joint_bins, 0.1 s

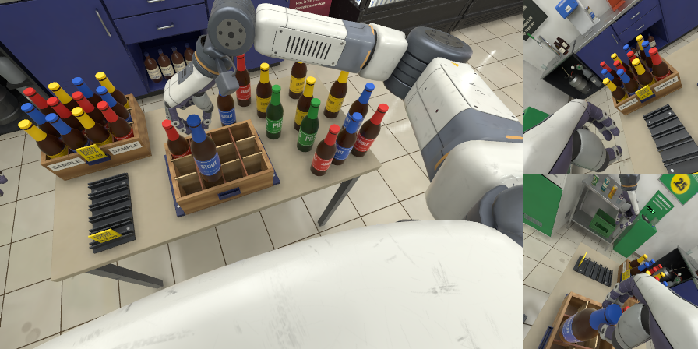R joints 75 34 -73 106 86 -65 -10, 492 -9 340, -1 -1 -100, 21 98 -1, 20, tips 16 28 124, 24 63 125, 6 63 125, -10 43 56, -22 42 51. L joints 52 83 -57 119 55 -62 52, 502 400 312, 0 0 -100, -98 -18 0, 13, tips 15 -33 125, 24 -61 126, 7 -61 126, -10 -40 66, -21 -39 59. Torso joints 811. Base. Head -20 61. Camera 113 -22 745, 46 -17 -87, -35 -94 0

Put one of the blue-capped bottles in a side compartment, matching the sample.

127 127 127 128 126 129 128 15 128 128 128 128 128 128 128 128 128 128 128 128 128 128 128 128 128 128 128 128 128 128 35 128 128 128 128 128 128 128 128 128 128 128 128 128 128 128 128 128 128 128 128 128
